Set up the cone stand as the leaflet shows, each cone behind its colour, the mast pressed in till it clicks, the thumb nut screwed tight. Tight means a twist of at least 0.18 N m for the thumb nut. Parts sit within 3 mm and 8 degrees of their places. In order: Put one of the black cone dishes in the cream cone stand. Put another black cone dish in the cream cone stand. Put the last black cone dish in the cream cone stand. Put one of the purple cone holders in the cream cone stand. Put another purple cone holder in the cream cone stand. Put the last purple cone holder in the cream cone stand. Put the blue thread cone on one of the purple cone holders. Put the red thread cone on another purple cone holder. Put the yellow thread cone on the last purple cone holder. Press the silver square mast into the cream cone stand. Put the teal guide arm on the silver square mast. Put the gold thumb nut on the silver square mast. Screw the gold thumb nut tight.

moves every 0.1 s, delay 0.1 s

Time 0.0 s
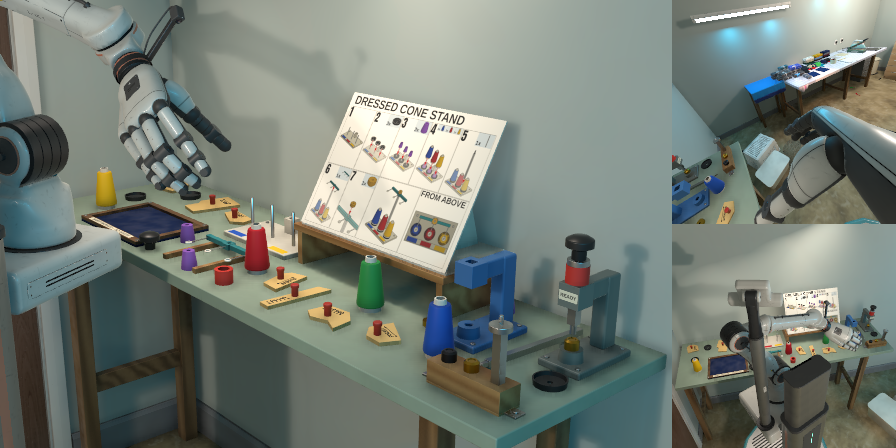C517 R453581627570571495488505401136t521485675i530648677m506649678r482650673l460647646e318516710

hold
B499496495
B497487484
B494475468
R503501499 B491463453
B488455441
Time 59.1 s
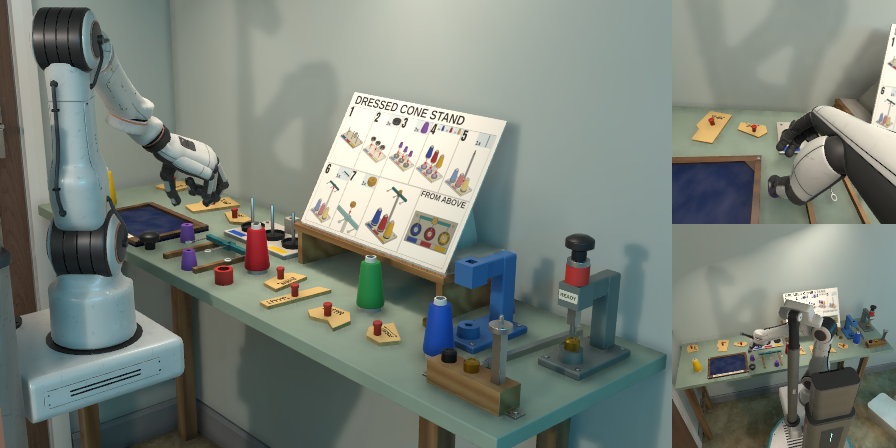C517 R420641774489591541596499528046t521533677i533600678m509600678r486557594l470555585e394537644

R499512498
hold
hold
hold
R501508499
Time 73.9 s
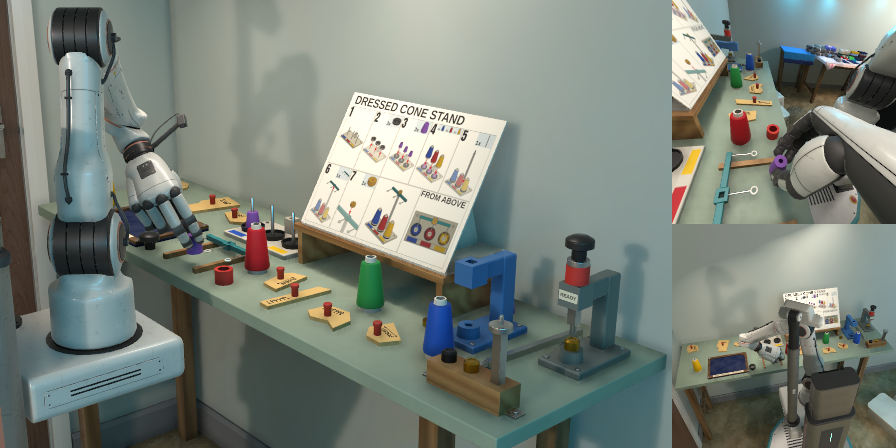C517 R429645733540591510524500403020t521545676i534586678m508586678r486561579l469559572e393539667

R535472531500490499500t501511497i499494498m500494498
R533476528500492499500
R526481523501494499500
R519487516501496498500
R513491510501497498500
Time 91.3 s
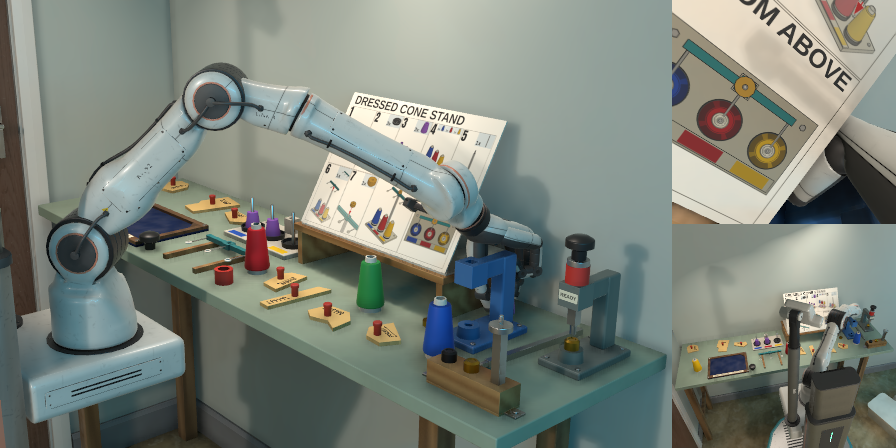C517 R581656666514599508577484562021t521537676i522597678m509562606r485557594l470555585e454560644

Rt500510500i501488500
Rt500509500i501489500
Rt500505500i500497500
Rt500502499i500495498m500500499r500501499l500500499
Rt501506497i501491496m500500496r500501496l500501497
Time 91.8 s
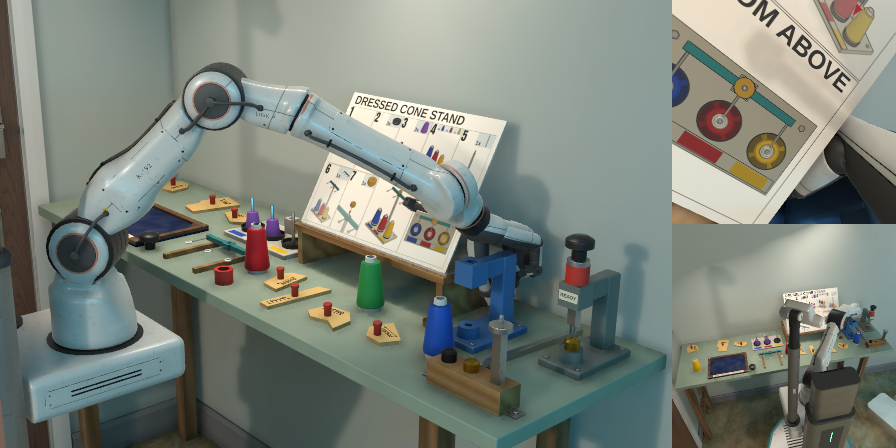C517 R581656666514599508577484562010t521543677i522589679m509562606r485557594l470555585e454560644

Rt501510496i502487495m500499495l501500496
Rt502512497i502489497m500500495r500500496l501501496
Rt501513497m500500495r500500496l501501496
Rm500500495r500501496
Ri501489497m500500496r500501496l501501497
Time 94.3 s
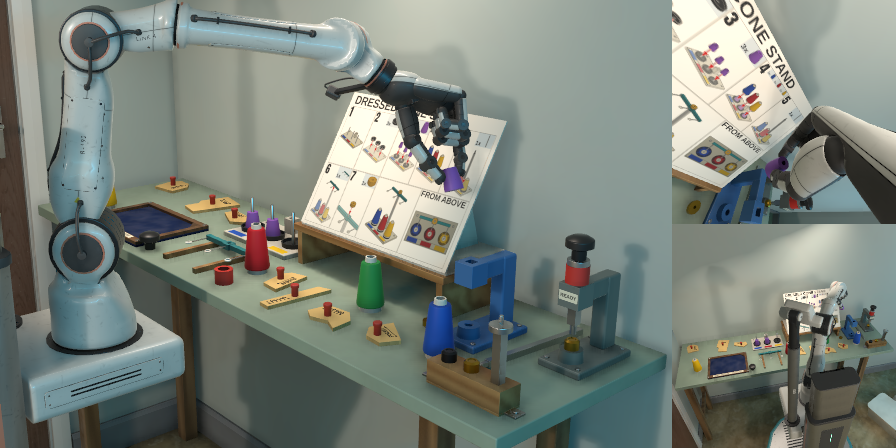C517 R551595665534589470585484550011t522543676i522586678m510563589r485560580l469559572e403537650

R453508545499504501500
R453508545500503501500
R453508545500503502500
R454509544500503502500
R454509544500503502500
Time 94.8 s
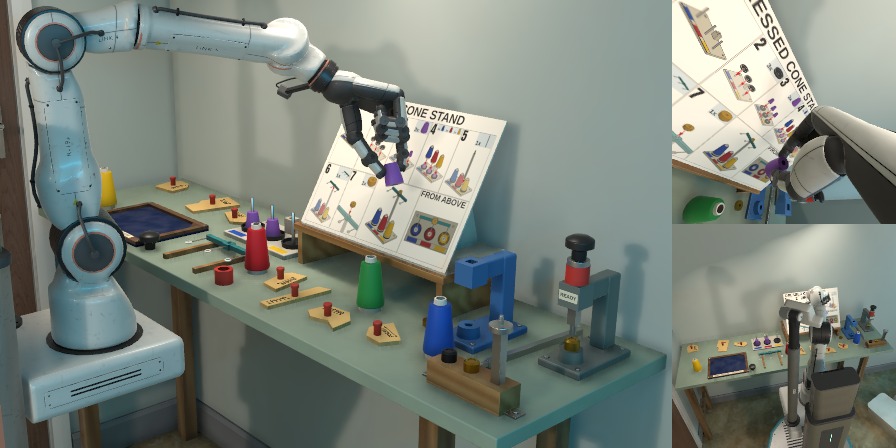C517 R526599688533589467588484544011t522543676i522586678m510563589r485560580l469559572e386537646

R453509545500503502500
R454509544500503502500
R454509545500503502500
R455509544501504502500
R456510545501504502500
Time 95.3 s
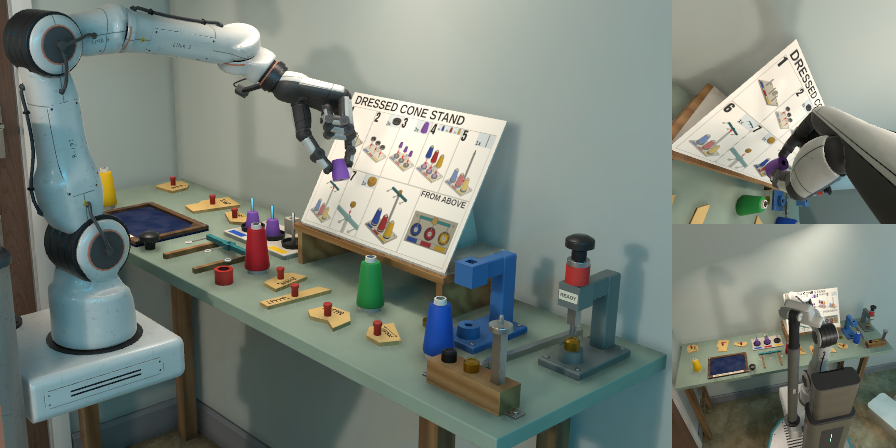C517 R502603711531589465591484539011t522543676i522586678m510563589r485560580l469559572e385538640

R457512546502505502500
R460515548505506502500
R465518549508508503500
R474522548512511504500
R486528547518514504500
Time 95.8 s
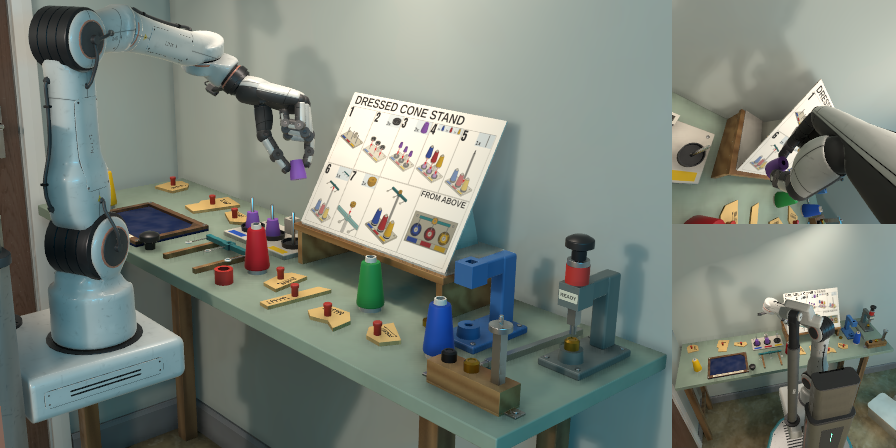C517 R480611739524593473596482523011t522543676i522586678m510563589r485560580l469559572e395537651

R496531542521515504500
R501532534519513504500
R502530524515510503500
R501526512509505501500
R499520503
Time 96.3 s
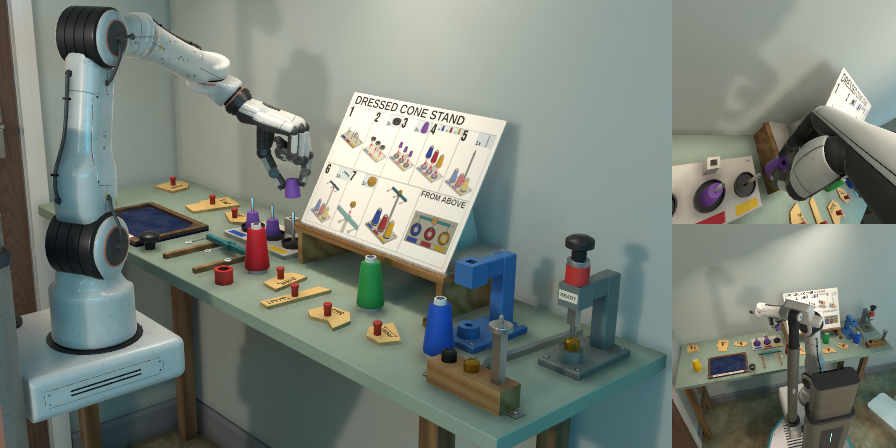C517 R479625756516599495599483497011t522543676i522586678m510563589r485560580l469559572e399538662

R499510500
R499503499501500501500
hold
hold
hold
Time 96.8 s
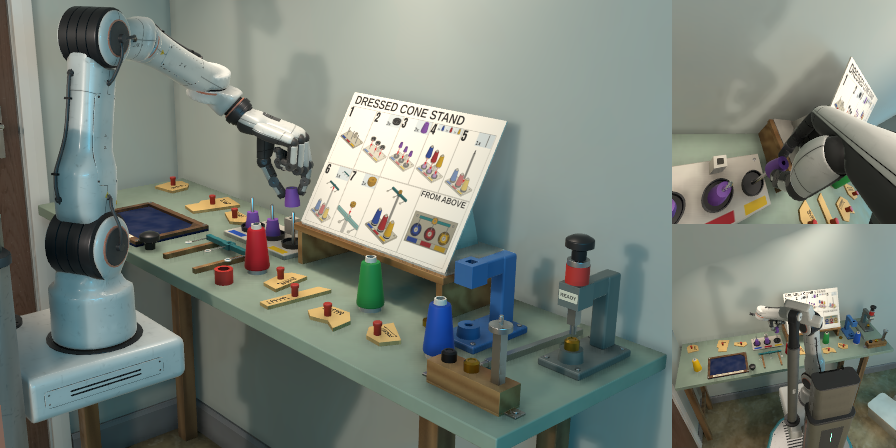C517 R479630757516599497599484497011t522543676i522586678m510563589r485560580l469559572e400538664

hold
R501500498
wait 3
R500500499
R500502500500500501500
R501504500499500502500
R501504501499500503500
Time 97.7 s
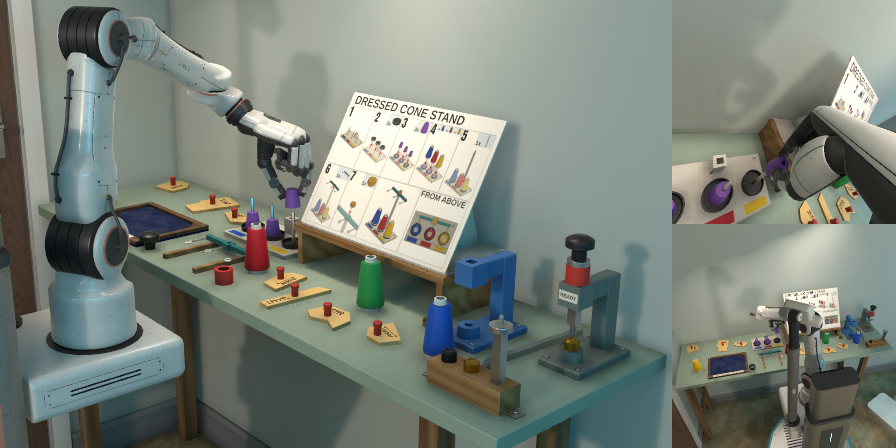C517 R479630757515599497599485497011t522543676i522586678m510563589r485560580l469559572e400538664

R500505500
R500505499t500512497m500501500r500501499
R500504499
R500504499
R500505499
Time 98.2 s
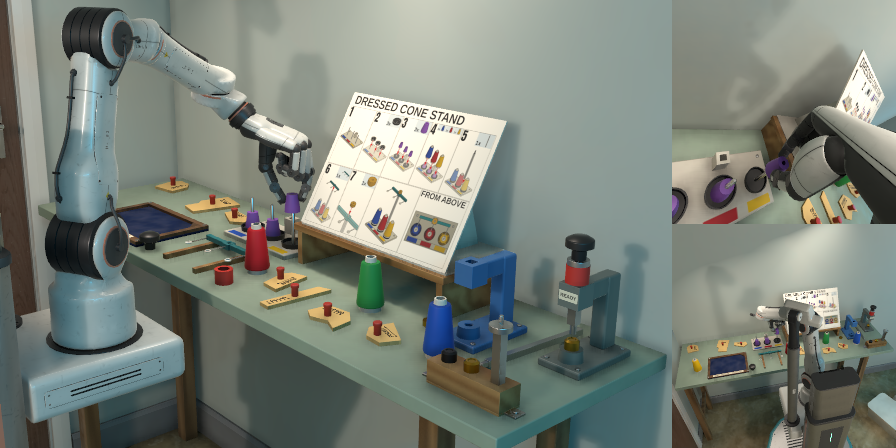C517 R479633757513599496599487497011t521543676i522586678m510564589r486561579l469559572e401539666

R500505499
R500504499500500501500
hold
hold
hold
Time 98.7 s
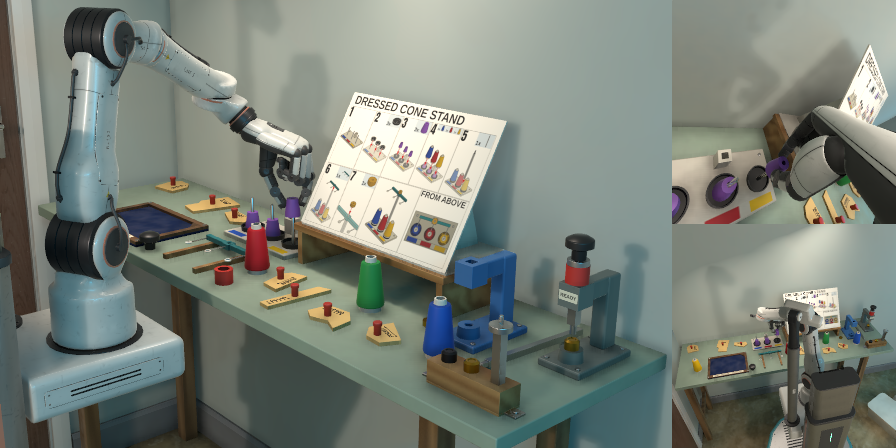C517 R479636757512599496599488497011t521543676i522587678m510564589r486561579l469559572e401539667

R499507499
R499515499
R500523499
R500527499
R499526498
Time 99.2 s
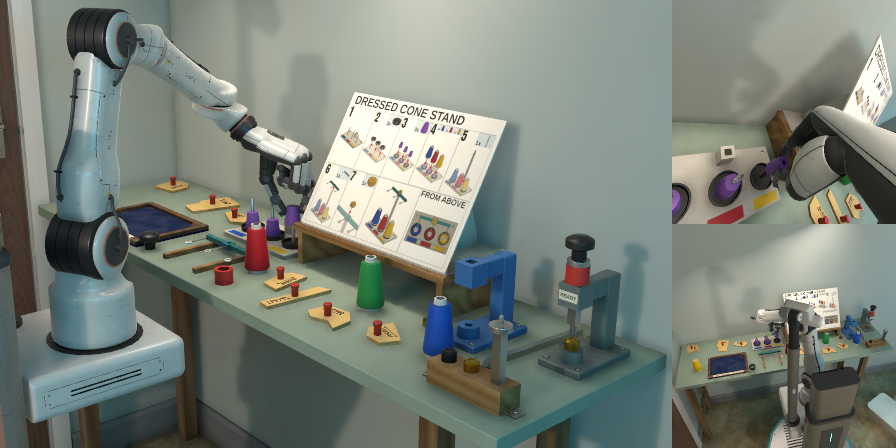C517 R479643757512599496599488497011t521543676i522587678m510564589r486561579l469559572e403540670

R499520498
R499512499
R500508499t501509498i501491498
R500504499t500503499i500497499
Rt500499500i500501500
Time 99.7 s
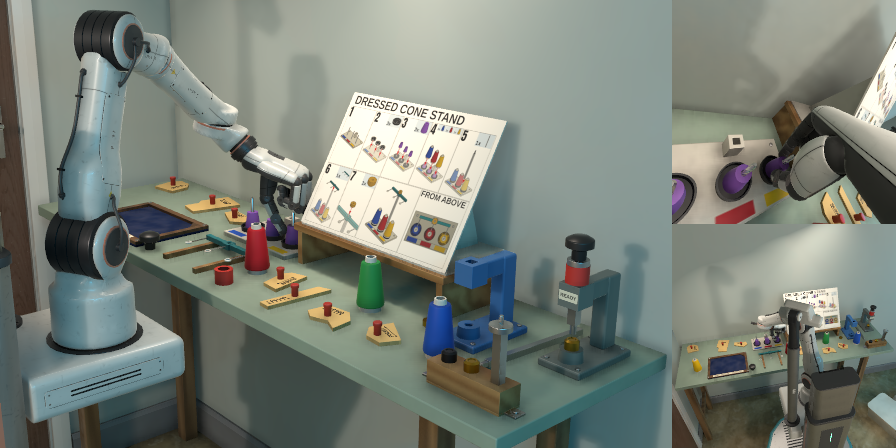C517 R479652757512599496599488497011t521543676i522587678m510564589r486561579l469559572e404541673

R499499499t500499500i500501500
Rt500498500i500502500
Rt500498500i500502500
Rt500495500i499506499m500499502r500499502l500499502
Rt501497500m500501506
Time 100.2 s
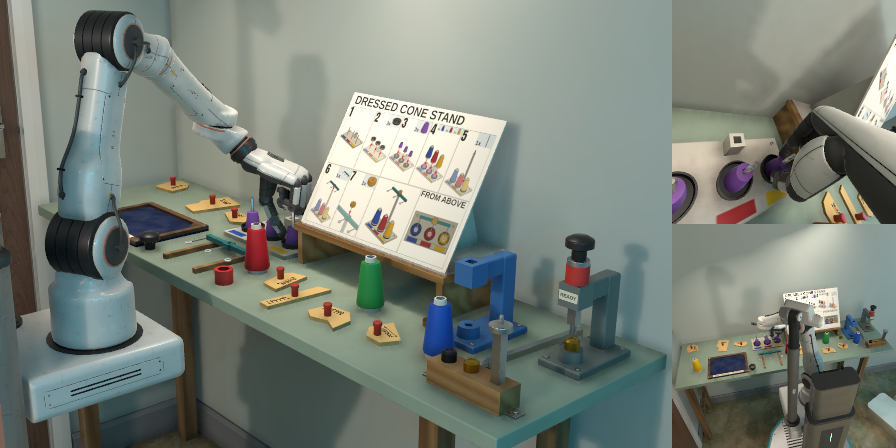C517 R479652757512599496599488497015t521541676i522590678m510564589r486561579l469559572e404541673

Ri500504500m499500507r500497508l501497507
Rm500496508r500498506l501499505
Rt500499500m499498509l502497505
Rr500500503l501498504
Rm500502505r500500503l501498504
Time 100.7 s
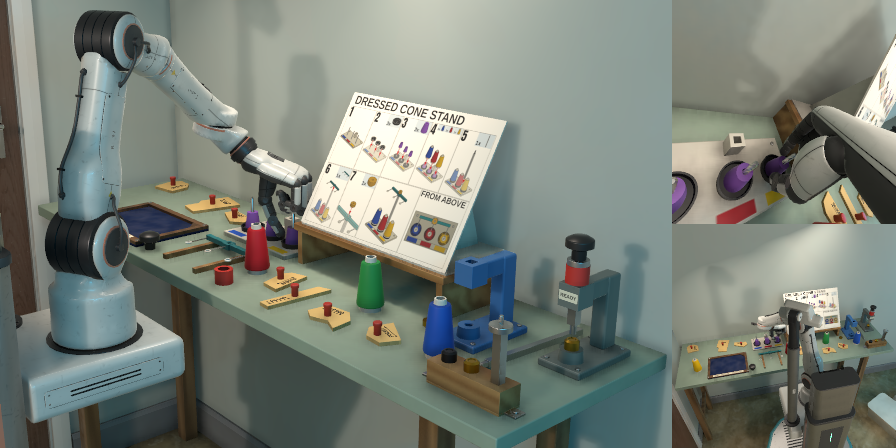C517 R479652757512599496599488497019t521538676i522596678m509561601r486558587l470555580e404541673

Rm500501504r500500503
Rm500500504r500500503l501501502
R501499499m500500504r500500503
R501492499m500501504l500501501
R499483499r500499502
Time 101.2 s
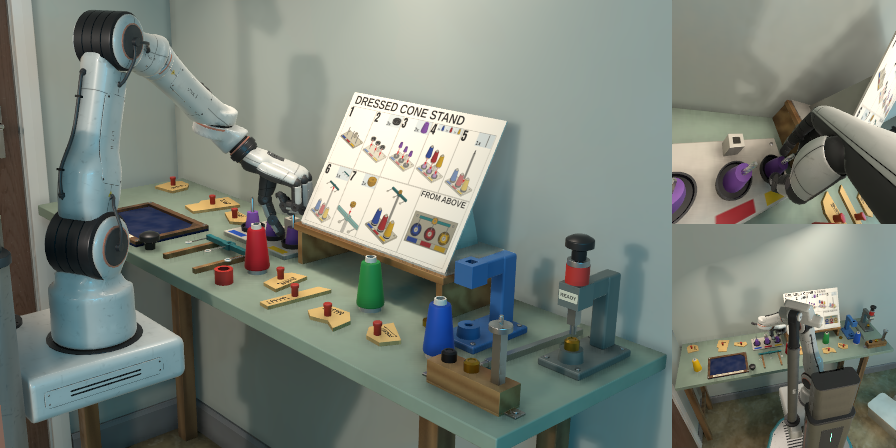C517 R479651757512599496599488497020t521537676i522596678m509562607r486558593l470555584e404541672

R494469495500499500500m499500500l500500501
R490461490499498500500m500500498
R486460480499498500500
R484464472499498500500m500500499
R487474472
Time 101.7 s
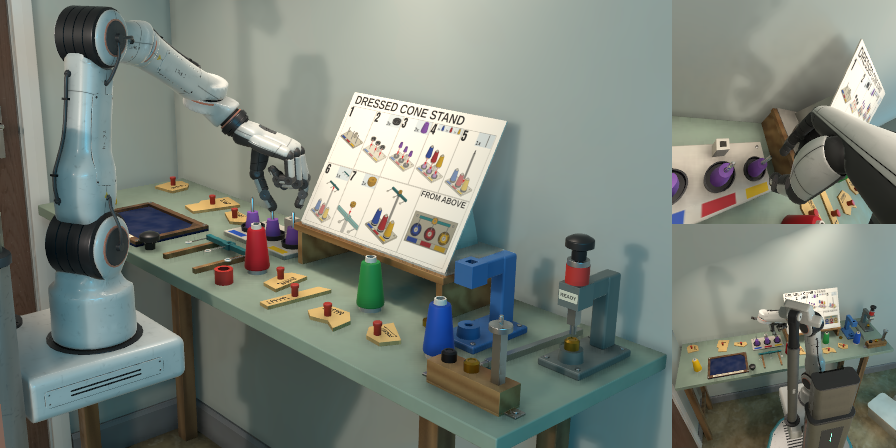C517 R474632750513599496599487500020t521537676i522595678m509562606r486557594l470555585e397537657

R492484478500501501500
R495491484
R497493487
R498490481500501500500
R500485473
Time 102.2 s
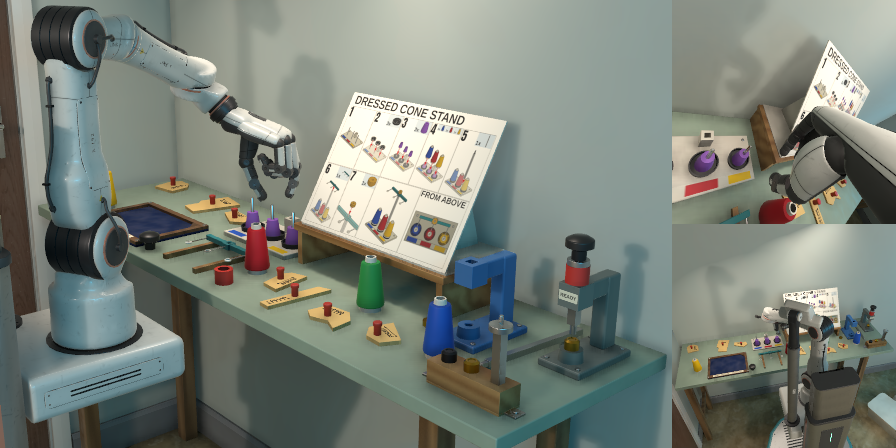C517 R471626740512599496599488499020t521537676i522595678m509562606r486557594l470555585e393537646

R506482465500501500500
R512483463500502501500
R514487470
R512492480
R507497490
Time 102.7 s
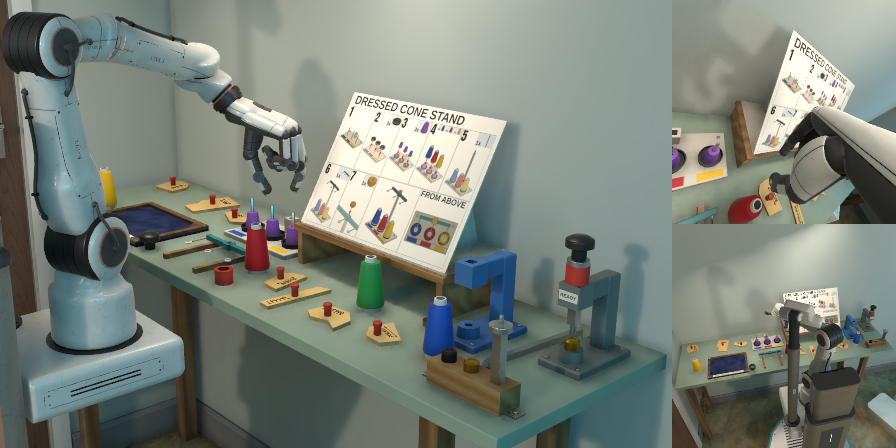C517 R475619725511599497599489497020t521537676i522595678m509562606r486557594l470555585e386538635

R502499497499500499500
hold
hold
hold
hold
R501500500
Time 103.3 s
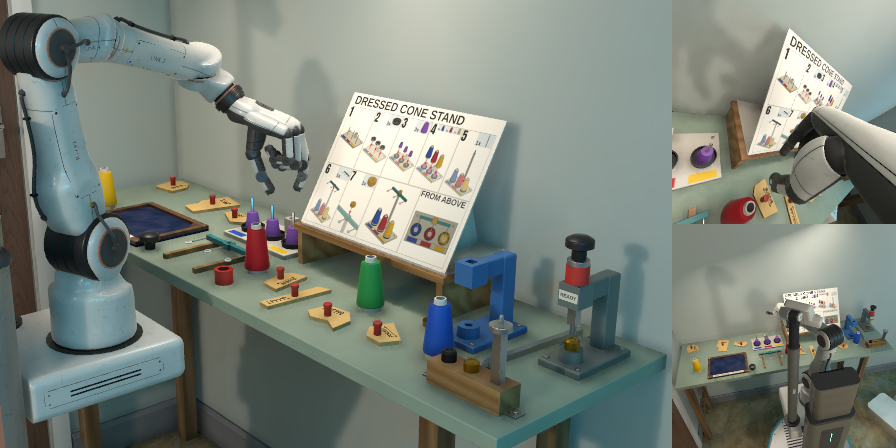C517 R476618723512599496599488497020t521537676i522595678m509562606r486557594l470555585e385539634

hold
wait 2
Rt500499501i499503501m500500501
Rt500488503i500516503m499501513
Rt500469503i502529503m498512544
Rt500458500i507539500m498550566
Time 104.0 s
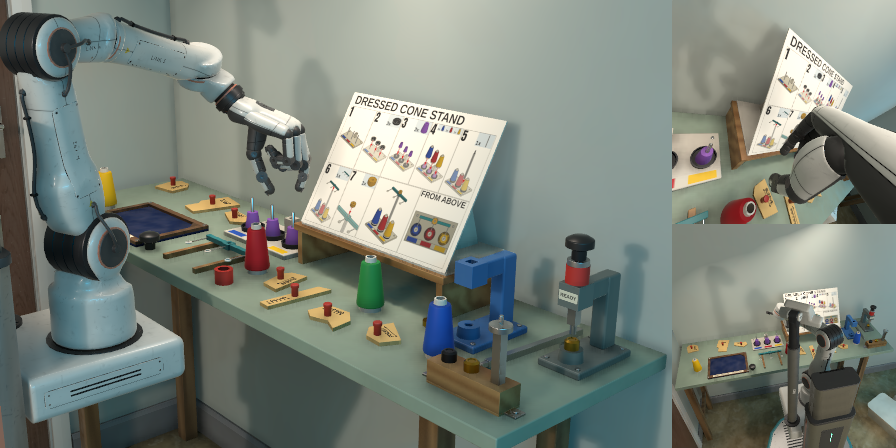C517 R477618724512599496599488497026t521534678i521601680m509562609r486557594l470555585e385539634

Rt501461496i506535496m499580554
Ri509522496m502561526
Rt500490497m502537502
Rm502515499
hold
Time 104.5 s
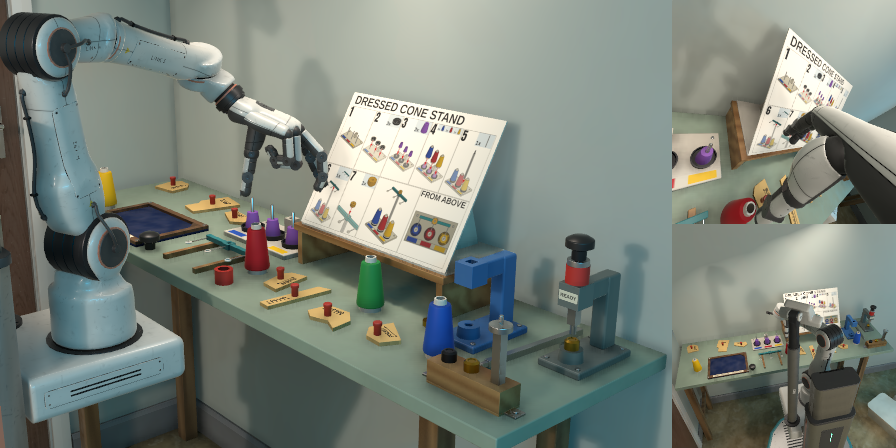C517 R477618724512599496599488497136t522485676i532646678m508639679r486557594l470555585e385539634

hold
hold
R504499497502503500500t500511501i501496500m500495499
R508499494504506499500t500516501i501490500m500490499
R514500490507510498500t500516501i500491500m500488500
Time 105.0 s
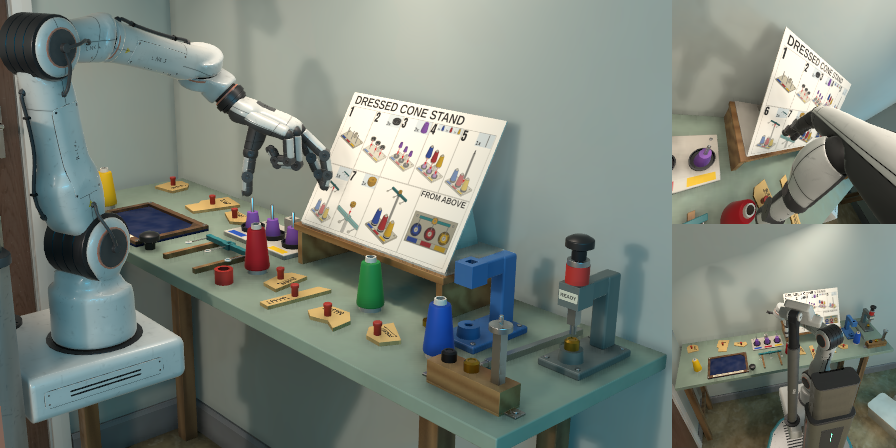C517 R478618723512599498599488494131t522491676i533641679m509645678r486557594l470555585e385539634

R519500486510514497500t500514500i500495498m500487500
R525499480512519496500t500514500i500494499m500487500
R529499475514521495500t500514500i500490499m500488500
R532499469514523495500t500513500i500488500m500488500
R534499464513523495500t500511500i500487500m500488500
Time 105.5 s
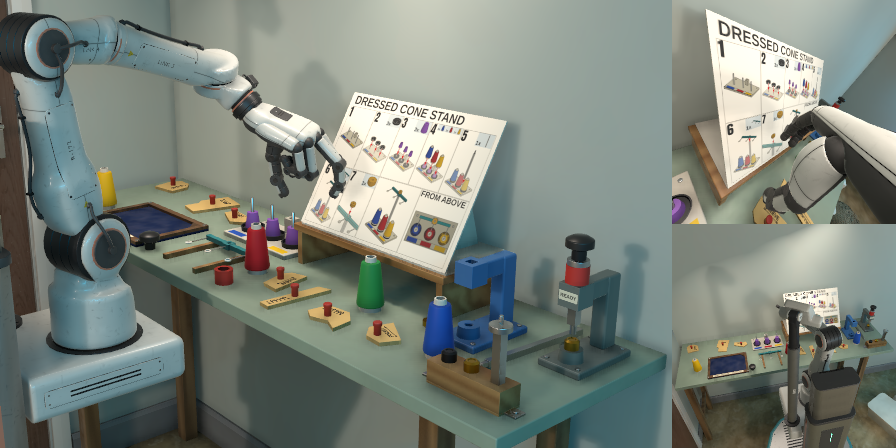C517 R491618714520597514591487461090t522515676i533627678m509625678r486557594l470555585e383539635

R534499460512521495500t500509500i500487500m500488500
R533499457510520495500t500508500i500488500m500488500
R531499455507518496500t500501500i500488500m500490500
R530499455505515496500t500501500i500495500m500495500
R529499453504514496500t500501500i500496500m500497500
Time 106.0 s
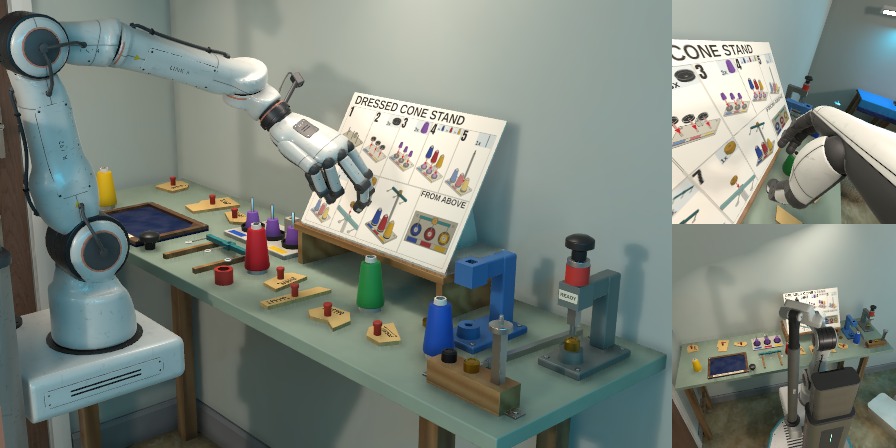C517 R509617693533591524571493430060t522525676i534607678m509606678r486557594l470555585e380539639

R527499452503513497500t500503500i500498500
R526499452502512497500t500501500i500499500
R526499452502512497500t500505500i500497500m500497500r500501497l501501498
R526500452502512498500t499500500i500499500m500500501r500501500l501500500
R525501451501513498500t500505500i500497500m500498500r500500499l500500499
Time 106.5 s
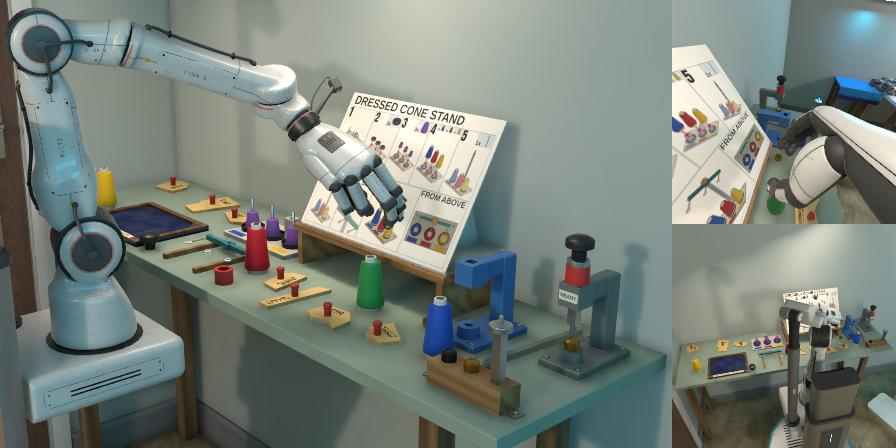C517 R525617667541588522553497415053t522529676i533604678m509603678r486557592l470556584e382538644

R523503451501513498500t500499500i500501500m500501500r500500501l500500501
R523504452501514498500m500501500
R522506452500515499500r500500501
R520508451500516500500
R518510451500516500500
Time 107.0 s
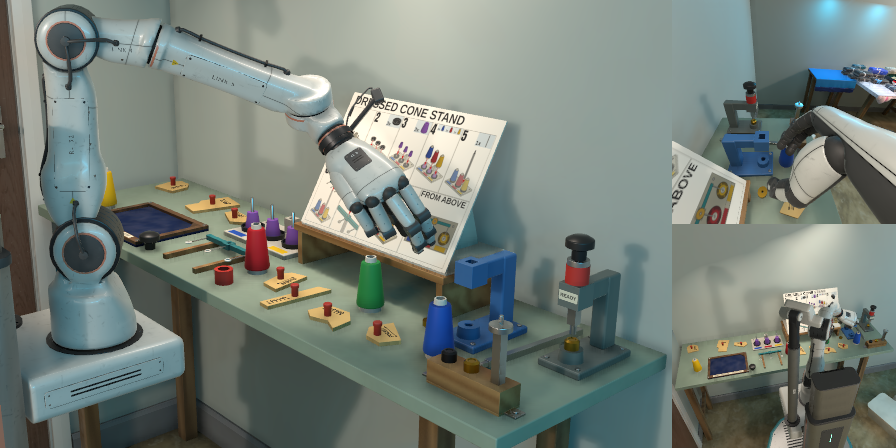C517 R538619641547587515531499405054t521529676i533604678m509604678r486557594l470556585e393537649

R515512454500516500500
R512517461499514500500
R510520472499511500500
R505521485
R501518495499503500500
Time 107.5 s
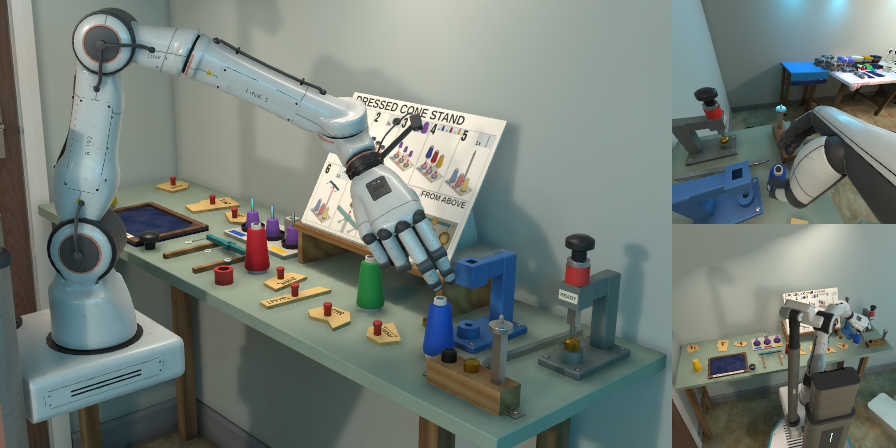C517 R545629620549587504508501400055t521529676i533605678m509604678r486557594l470556585e411538649

R499511499
hold
hold
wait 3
R498499501
hold
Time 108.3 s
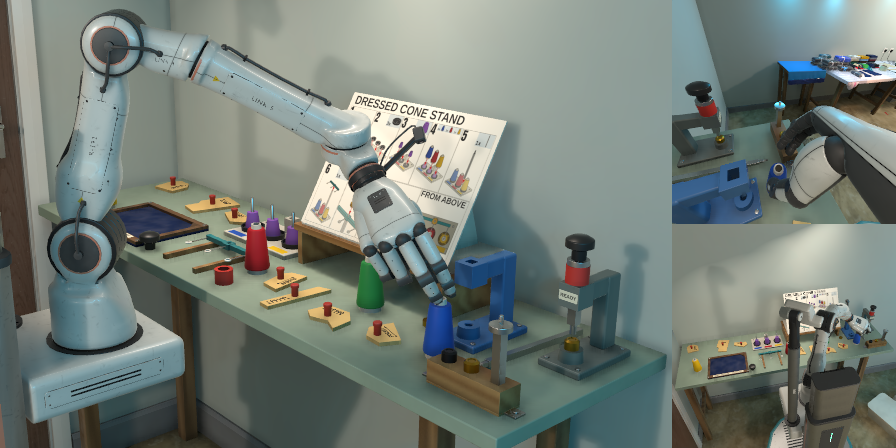C517 R545632619549587503506500400055t521529676i533605678m509604678r486557594l470556585e412539649

hold
R500499500
hold
R500500500
R500506499
R501513498
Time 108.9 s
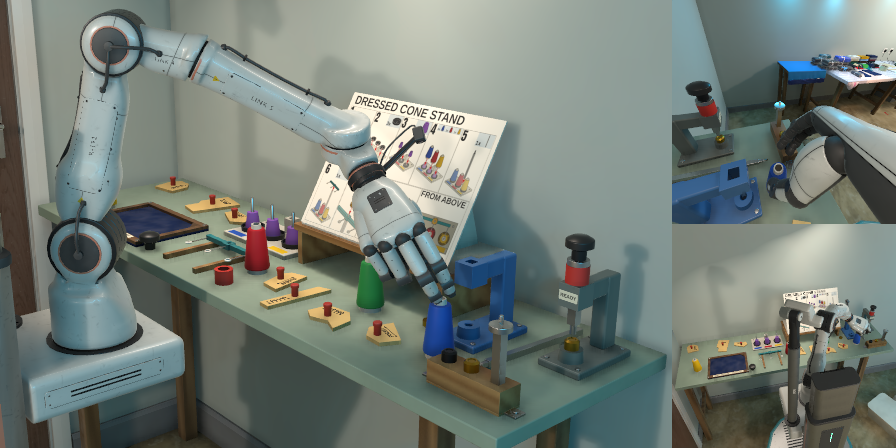C517 R545632619549587503506500400055t521529676i533605678m509604678r486557594l470556585e412539649

R501518498
R501520499
R500520499
R500516500
R499509500
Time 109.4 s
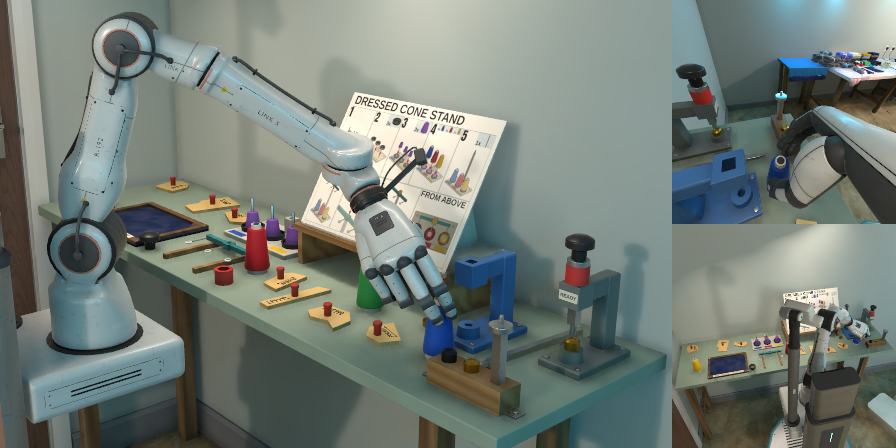C517 R546642619548587503506500400055t521529676i533605678m509604678r486557594l470556585e417540649

hold
hold
hold
Rt500505500i500495500m500494500
Rt500511500i500489500m500488500
Rt500511500i500488500m500487500
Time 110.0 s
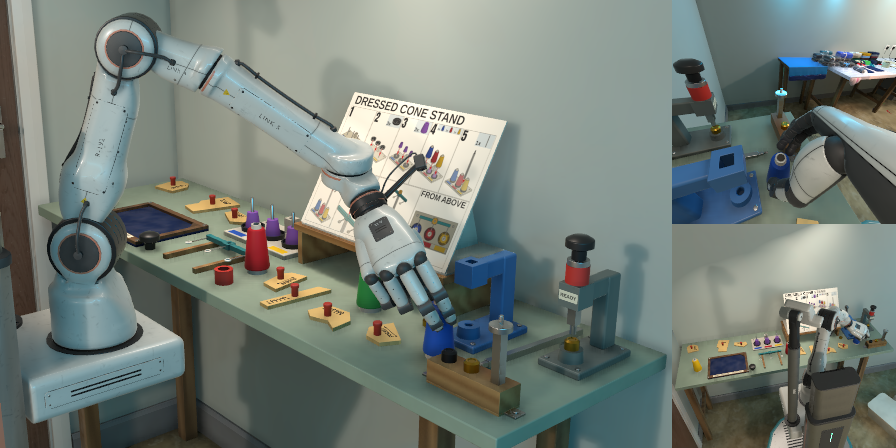C517 R546644619548587503506500400044t521533676i534599678m509599678r486557594l470556585e418540649

Rt500510500i500488500m500489500
Rt500496500i500495500m500499500
Rt500503499i500500499m500498499
Rt501511497i499499498m500496497r500500497l500500497
Rt501518496i499496498m500493497r500500496l501500496
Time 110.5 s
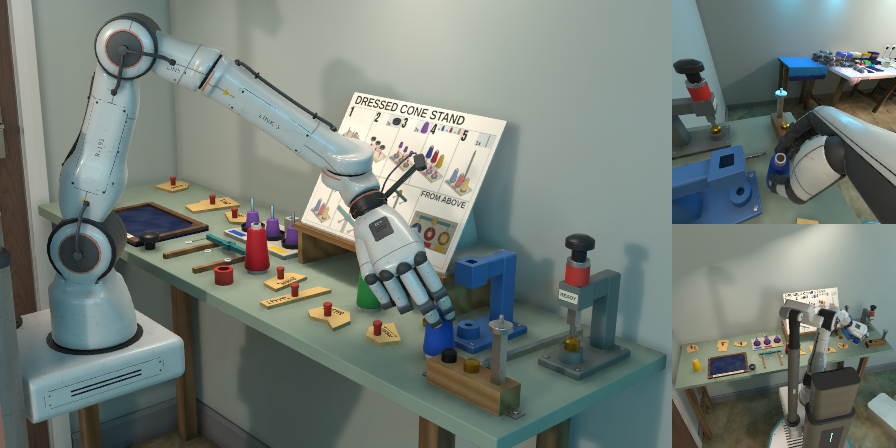C517 R546644619548587503506500400034t521536677i534592678m509592678r486557594l470556585e418540649

Rt501515496r500500496l501501496
Ri499494499m500492497r500500496l501501496
Ri499493499r500500496
Rt500514497m499491497r500501496l501501497
Rr500501496l500501497
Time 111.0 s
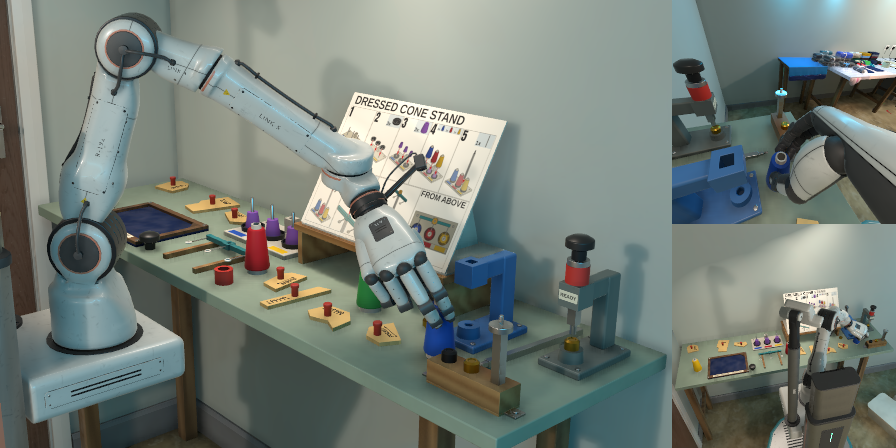C517 R546644619548587503506500400032t522539676i533592678m509592678r486557587l470557578e418540649

R499494500t500515497r499501496l500501497
R499485501r499501496l500501497
R496475509500498500500r499501497l500501497
R489470522500496500500
R483467535500494500500t501516496r500502498l500501498
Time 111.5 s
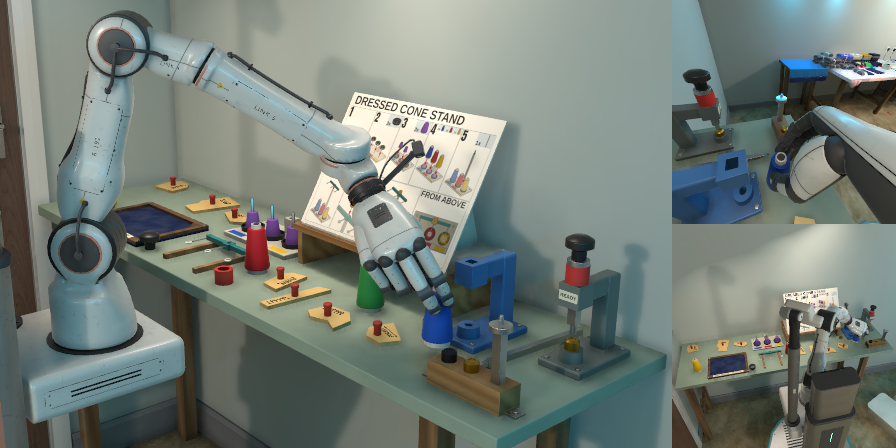C517 R545637621548587504508500400032t522538676i533592678m508592678r486559581l469559573e414539649

R479468545500493500500
R477470550500492500500
R477471551500491501500
R476472551501491501500
R476473551501491501500
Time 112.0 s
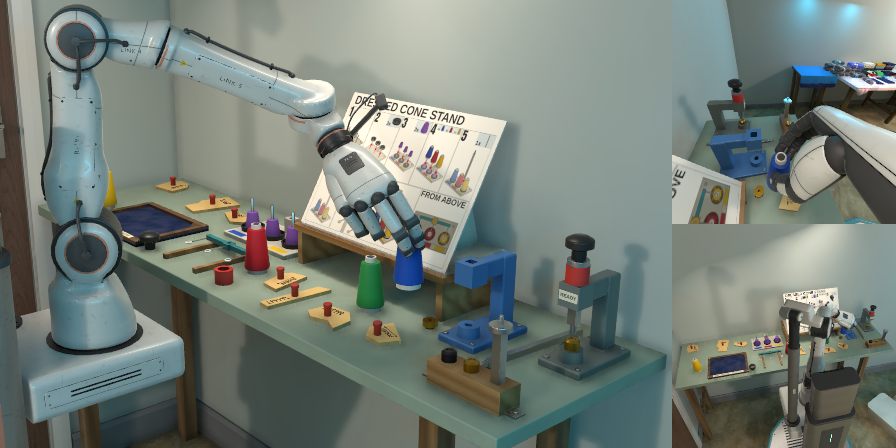C517 R532619649548587510523499403032t522538676i533592678m508592678r486560580l469560572e393537649

R475475552501490501500
R474478552501489501500
R472480553501488501500
R471482554501488501500
R471484553501488501500
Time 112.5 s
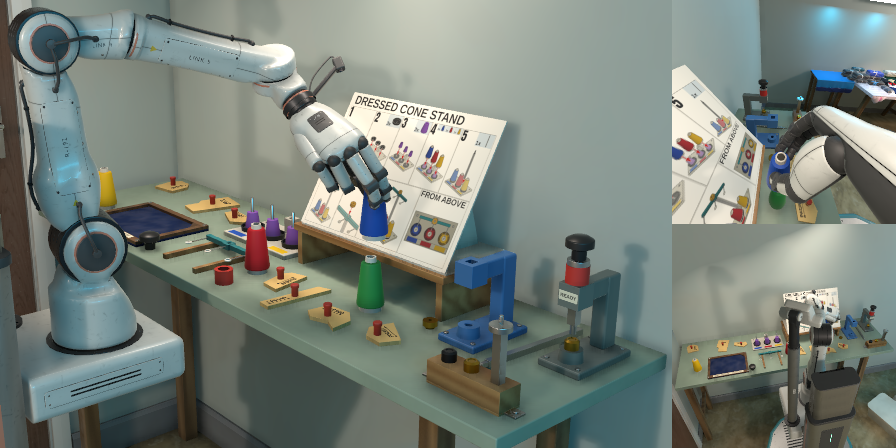C517 R518608675545587518539498408032t522538676i533592678m508592678r486560580l469560572e384538644

R470486554502487501500
R470489554502487501500
R469491553501487501500
R469492553501486501500
R469493553501486501500
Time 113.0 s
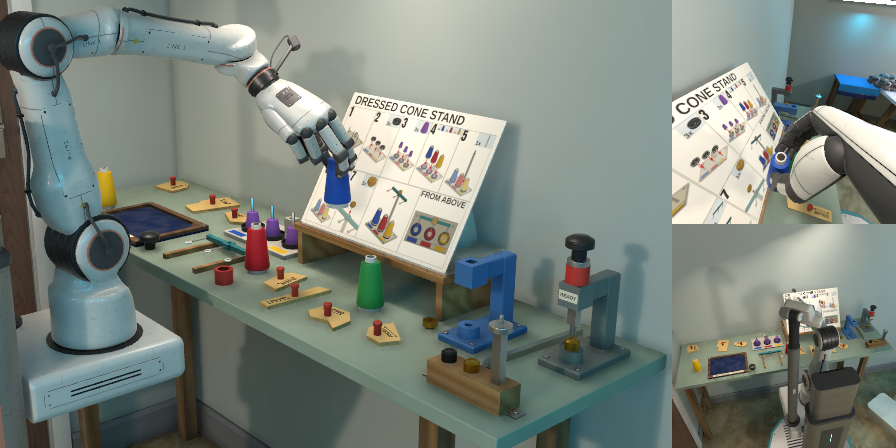C517 R501601704540587527558499418032t522538676i533592678m508592678r486560580l469560572e382538637

R469495554501486501500
R469498554501485501500
R469500554501485501500
R469501554502484501500
R470504554502484501500
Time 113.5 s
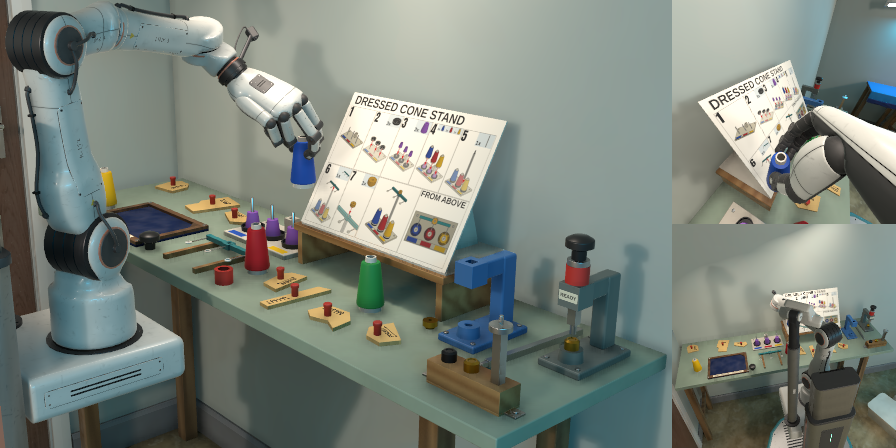C517 R482600736531588537578499438032t522538676i533592678m508592678r486560580l469560572e388538637

R471507554501483501500
R470510555501482501500
R471512553501482501500
R471513553501482501500
R471513554501482501500
